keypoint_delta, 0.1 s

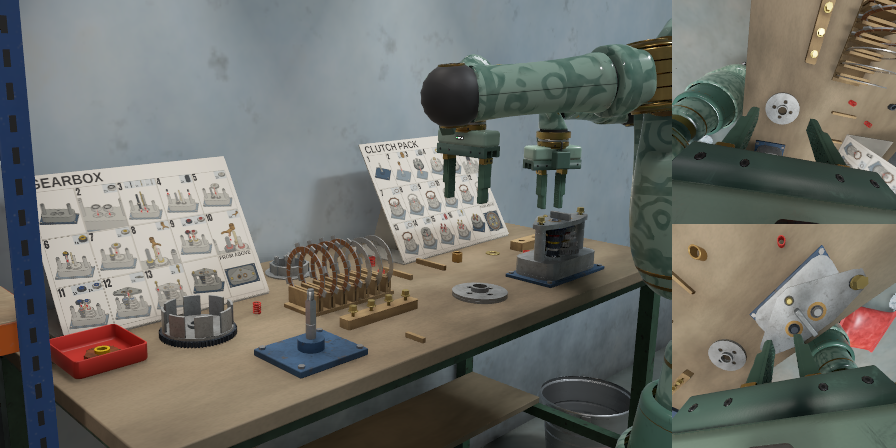R 455 302 1557, 0 100 -1, 97 0 24, 28. L 242 249 1369, -1 100 0, -66 -1 75, 67. Base. Camera 466, 0 22 98, 100 0 0

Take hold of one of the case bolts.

R495500495509500481489501520 L500500500
